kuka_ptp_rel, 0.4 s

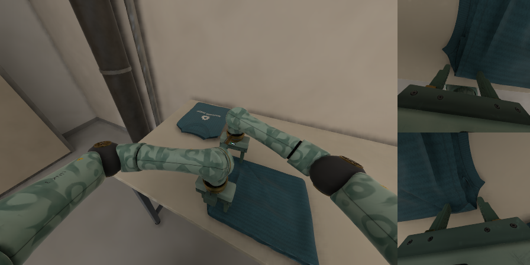R joints 78 12 -72 64 106 -121 -70, 572 -96 864, -4 -9 -100, 33 94 -10, 62. L joints 76 13 -86 108 105 -109 109, 365 -23 863, -4 -9 -100, -33 -94 10, 62. Torso joints 294. Base. Head 7 40. Camera 168 11 1339, 76 9 -64, 12 -99 0

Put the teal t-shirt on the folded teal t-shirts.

R: PTP_REL {A1 -1.46, A2 -0.24, A3 0.02, A4 -0.93, A5 -2.36, A6 1.95, A7 -1.74}
L: PTP_REL {A1 -2.70, A2 -0.25, A3 0.41, A4 -1.11, A5 -2.43, A6 -0.27, A7 -1.05}
